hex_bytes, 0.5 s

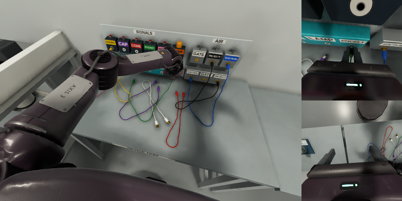R 440 202 110, 0 100 0, -97 0 24, 110. L 142 522 607, 16 77 62, 97 0 -26, 12. Base. Head 14 52. Camera 583, 0 79 61, 100 0 0

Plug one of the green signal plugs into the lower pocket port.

8108047FA8008008000008008007F3800800800C9C7FB801802800800
